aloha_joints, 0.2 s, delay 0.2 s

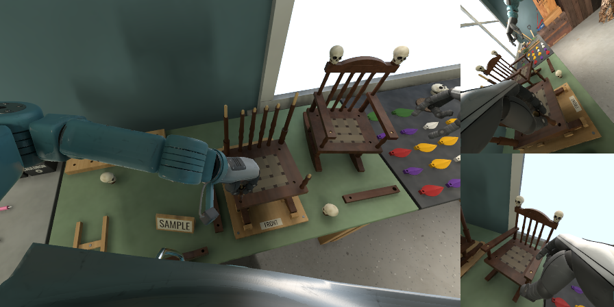R joints 41 55 -19 65 89 -71 -16, 525 -444 1048, -8 42 -90, 98 18 -1, 39, tips 15 9 124, 15 84 125, 6 44 75. L joints 66 33 -94 128 33 -62 48, 322 7 977, 0 0 -100, -58 82 0, 5, tips 15 -36 124, 24 -55 126, 7 -58 125. Torso joints 417. Base. Camera 106 8 1460, 55 6 -84, 11 -99 0
[1.146, 0.574, -1.647, 2.229, 0.578, -1.090, 0.841, 0.06, 0.015, -0.036, 0.124, 0.024, -0.055, 0.126, 0.007, -0.058, 0.125, 0.723, 0.964, -0.329, 1.133, 1.557, -1.246, -0.271, 0.41, 0.015, 0.009, 0.124, 0.015, 0.084, 0.125, 0.006, 0.044, 0.075, 0.417, 0.000, 0.000, 0.000]

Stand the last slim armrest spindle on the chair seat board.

[1.132, 0.566, -1.655, 2.212, 0.564, -1.076, 0.832, 0.02, 0.015, -0.038, 0.124, 0.024, -0.054, 0.125, 0.007, -0.056, 0.125, 0.723, 0.965, -0.329, 1.133, 1.557, -1.247, -0.271, 0.41, 0.015, 0.009, 0.124, 0.015, 0.083, 0.125, 0.006, 0.044, 0.075, 0.417, 0.000, 0.000, 0.000]
